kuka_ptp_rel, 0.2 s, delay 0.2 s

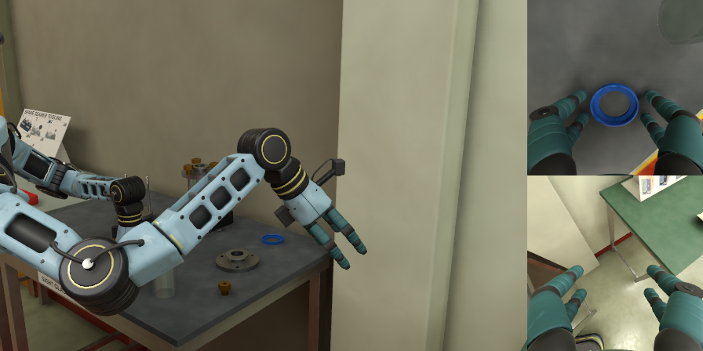R joints 53 49 -21 85 -134 87 -73, 634 -430 266, 60 -10 -79, -15 -99 0, 84, tips 19 -50 131, 19 50 131, -19 50 131, -19 -50 131. L joints 38 42 -62 118 -127 97 -59, 374 135 16, 0 -1 -100, -54 -84 0, 75, tips 19 46 131, 19 -45 131, -19 -45 131, -19 45 131. Torso joints 741. Base. Camera 174 -1127 617, 40 88 -27, 91 -41 0

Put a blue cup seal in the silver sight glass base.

R: GRIP(84.2)
L: PTP_REL {A1 0.06, A2 -0.01, A3 0.02, A4 -0.09, A5 0.09, A6 0.06, A7 -0.06}
L: GRIP(70.4)
L: SET_thumb({thumb_x 0.0, thumb_y -5.3, thumb_z 0.0})
L: SET_index({index_x 0.0, index_y 5.4, index_z 0.0})
L: SET_middle({middle_x 0.0, middle_y 5.4, middle_z 0.0})
L: SET_ring({ring_x 0.0, ring_y -6.4, ring_z 0.0})
